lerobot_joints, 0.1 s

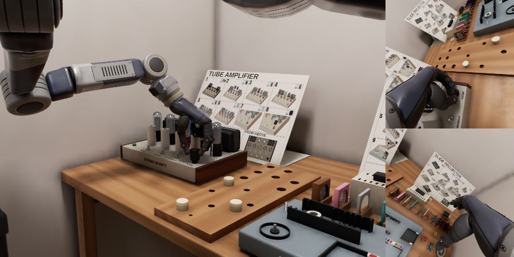R joints 65 79 -52 105 67 -98 27, 481 -313 332, 0 0 -100, 100 0 0, 96, tips 15 -12 123, 21 106 124, 4 106 125, -13 107 122, -28 104 102. L joints 66 58 -80 84 80 -66 -41, 514 264 84, 0 0 -100, -64 77 0, 20, tips 16 -28 125, 24 -63 125, 6 -63 126, -10 -40 66, -21 -39 60. Torso joints 619. Base. Camera -147 -355 342, 71 67 -22, 69 -73 0
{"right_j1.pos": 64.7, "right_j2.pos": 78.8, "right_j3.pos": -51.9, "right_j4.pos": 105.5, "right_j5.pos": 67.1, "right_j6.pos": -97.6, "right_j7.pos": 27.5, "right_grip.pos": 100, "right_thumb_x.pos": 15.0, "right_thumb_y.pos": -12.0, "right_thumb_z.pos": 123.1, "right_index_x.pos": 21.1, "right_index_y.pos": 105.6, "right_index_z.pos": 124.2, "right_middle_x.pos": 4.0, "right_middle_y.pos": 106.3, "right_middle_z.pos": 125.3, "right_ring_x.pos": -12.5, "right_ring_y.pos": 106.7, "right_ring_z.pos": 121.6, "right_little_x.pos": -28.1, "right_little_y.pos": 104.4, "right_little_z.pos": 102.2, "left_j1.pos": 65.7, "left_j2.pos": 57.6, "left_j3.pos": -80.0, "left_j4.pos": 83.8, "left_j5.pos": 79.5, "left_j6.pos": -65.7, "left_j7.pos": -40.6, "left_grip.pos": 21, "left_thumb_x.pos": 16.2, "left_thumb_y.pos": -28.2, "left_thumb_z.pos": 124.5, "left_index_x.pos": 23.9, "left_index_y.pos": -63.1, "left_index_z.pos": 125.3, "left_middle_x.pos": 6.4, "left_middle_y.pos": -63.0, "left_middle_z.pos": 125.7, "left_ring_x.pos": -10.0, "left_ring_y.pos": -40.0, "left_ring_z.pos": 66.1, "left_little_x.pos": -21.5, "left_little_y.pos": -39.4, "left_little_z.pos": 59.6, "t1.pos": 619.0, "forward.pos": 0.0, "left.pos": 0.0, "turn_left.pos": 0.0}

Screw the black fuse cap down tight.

{"right_j1.pos": 64.7, "right_j2.pos": 78.8, "right_j3.pos": -51.9, "right_j4.pos": 105.5, "right_j5.pos": 67.1, "right_j6.pos": -97.6, "right_j7.pos": 27.5, "right_grip.pos": 100, "right_thumb_x.pos": 14.9, "right_thumb_y.pos": -12.0, "right_thumb_z.pos": 123.1, "right_index_x.pos": 21.1, "right_index_y.pos": 105.6, "right_index_z.pos": 124.3, "right_middle_x.pos": 3.9, "right_middle_y.pos": 106.3, "right_middle_z.pos": 125.3, "right_ring_x.pos": -12.6, "right_ring_y.pos": 106.7, "right_ring_z.pos": 121.6, "right_little_x.pos": -28.2, "right_little_y.pos": 104.3, "right_little_z.pos": 102.2, "left_j1.pos": 56.8, "left_j2.pos": 61.8, "left_j3.pos": -76.1, "left_j4.pos": 69.5, "left_j5.pos": 93.3, "left_j6.pos": -78.5, "left_j7.pos": -71.1, "left_grip.pos": 3, "left_thumb_x.pos": 15.2, "left_thumb_y.pos": -42.2, "left_thumb_z.pos": 120.5, "left_index_x.pos": 22.9, "left_index_y.pos": -56.1, "left_index_z.pos": 123.3, "left_middle_x.pos": 6.4, "left_middle_y.pos": -56.0, "left_middle_z.pos": 122.7, "left_ring_x.pos": -10.0, "left_ring_y.pos": -40.0, "left_ring_z.pos": 63.2, "left_little_x.pos": -20.6, "left_little_y.pos": -39.4, "left_little_z.pos": 56.7, "t1.pos": 618.9, "forward.pos": -0.1, "left.pos": 0.0, "turn_left.pos": 0.0}
